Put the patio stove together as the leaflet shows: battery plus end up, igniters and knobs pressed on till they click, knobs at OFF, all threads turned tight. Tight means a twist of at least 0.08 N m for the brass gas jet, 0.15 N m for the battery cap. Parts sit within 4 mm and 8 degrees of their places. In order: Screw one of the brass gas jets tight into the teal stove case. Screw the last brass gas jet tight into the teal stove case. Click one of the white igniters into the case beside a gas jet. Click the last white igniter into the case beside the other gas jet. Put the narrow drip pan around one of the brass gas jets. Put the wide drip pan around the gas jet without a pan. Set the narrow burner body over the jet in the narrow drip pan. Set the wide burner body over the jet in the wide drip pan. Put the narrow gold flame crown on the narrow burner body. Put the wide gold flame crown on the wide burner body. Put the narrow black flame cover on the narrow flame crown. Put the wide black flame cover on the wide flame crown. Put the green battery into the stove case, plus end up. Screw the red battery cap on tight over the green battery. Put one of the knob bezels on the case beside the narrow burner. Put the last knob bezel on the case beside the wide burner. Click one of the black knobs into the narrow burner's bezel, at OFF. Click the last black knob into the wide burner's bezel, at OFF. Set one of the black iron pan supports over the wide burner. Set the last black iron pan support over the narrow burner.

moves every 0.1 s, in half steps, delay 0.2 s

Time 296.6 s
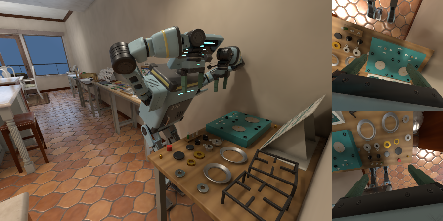C520 R534535421500600500427500432110e461498409 L591552487500600501572500569110e638512546

hold
B499499496
B498496486
B496492471
B494488458
B492485446
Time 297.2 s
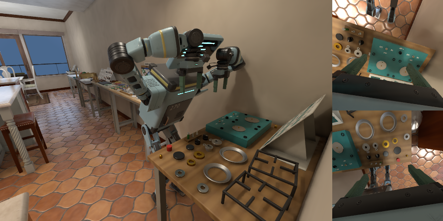C520 R530535420500600500425500434110e458498410 L589552485499600501574500567110e638512543

B490482437
B489481431
B488480428
B488480427
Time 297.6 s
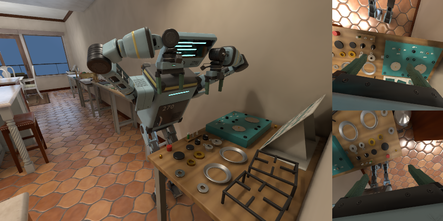C520 R504535416500600500415500447110e433498417 L572552470500600501585500553110e632512521

B489481430
B490482435
B491485444
B493488455
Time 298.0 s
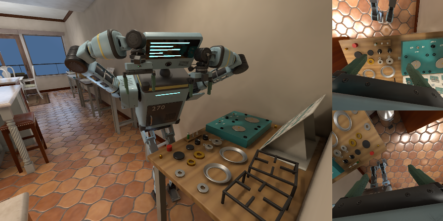C520 R470535418500600500406500467110e401498435 L548552455500600501594500533110e618512493

B495491467
B498494481
hold
hold
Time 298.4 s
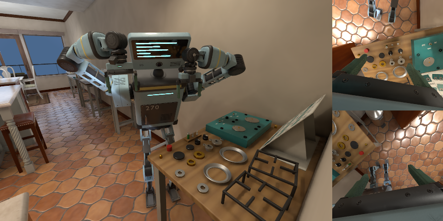C520 R451535423500600500402500479110e383498450 L534552450500600501598500521110e606512476

hold
hold
hold
hold
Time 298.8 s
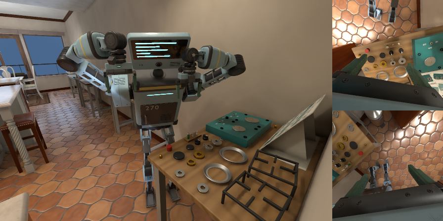C520 R451535422500600500402500480110e382498450 L534552449500600501598500521110e605512475

hold
hold
hold
hold
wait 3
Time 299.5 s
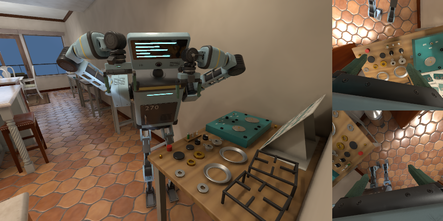C520 R451535422500600500402500480110e382498451 L533552449500600501598500521110e605512475

R478500495 L522504505500498500500
R454500490 L546510508
R435500485 L569516514500496500500
R421500482 L589520519500492498500
R421500482 L607526521502490498500
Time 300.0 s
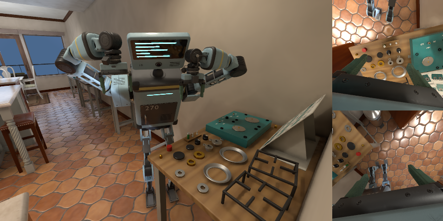C520 R444535421500600500402500480110e378500452 L540553450500600501598500522110e609514477

R431498484e465520526 L617528522502490498500e564554589
R449498487e477504529 L621528524502488498500e557554597
R462498492e485498525 L623530526502486498500e547558597
R480500495 L623532526502486498500
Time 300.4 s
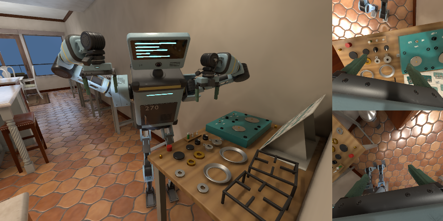C520 R428535417500600500402500480110e369507456 L564559455500600501596499529110e623525493

L621532524502484496460
L623530524502484496460
R500500500 L623532524502484496460
L621532524502484496460
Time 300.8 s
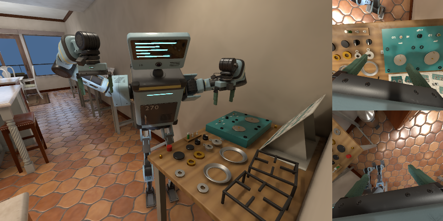C520 R425535417500600500402500480110e367507459 L590566460501600503592498540100e631538514

L621532524502484496460
L619534524502482496464
L619536524500482496500
L621538522500484496500
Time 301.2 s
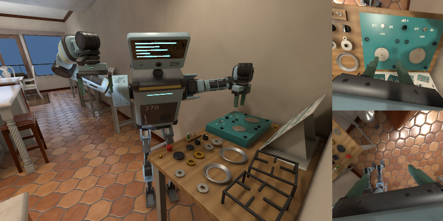C520 R425535417500600500402500480110e367507459 L616573465502600504586496550042e633548530

L621538522500484496500
L619540522502484496500
L617542522502484496500
L617544522500486496500e500508502
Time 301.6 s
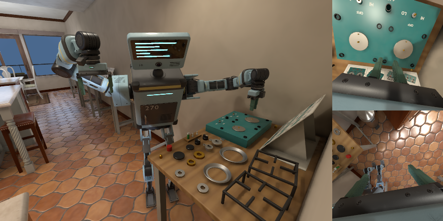C520 R425535417500600500402500480110e367507459 L642581470503600505579495561028e631552539

L617548522500486496500
L613552522500488496500
L609554520500490496500
L595556517500490496500
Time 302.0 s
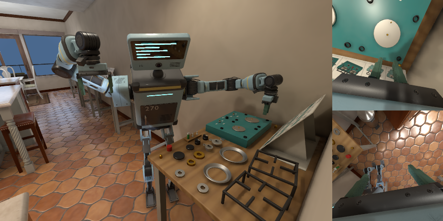C520 R425535417500600500402500480110e367507459 L664590474503600506573493568028e631553539

L579558512500492496500
L558554507500494496500e504496470
L540550504e503496476
L522540501e501500486
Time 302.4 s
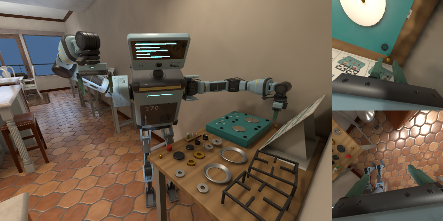C520 R425535417500600500402500480110e367507459 L687604478504600507567492574028e632553532

L508528498500498498500e502504494
L502514498e502502498
L500506498e502500500
Le502500500
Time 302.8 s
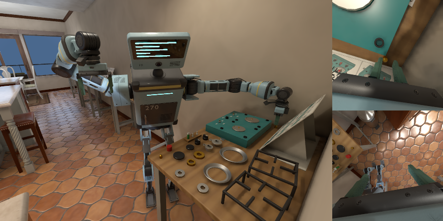C520 R425535417500600500402500480110e367507459 L691611479505600507565491575028e633553529

hold
hold
hold
L500512494498500500500
L503526488
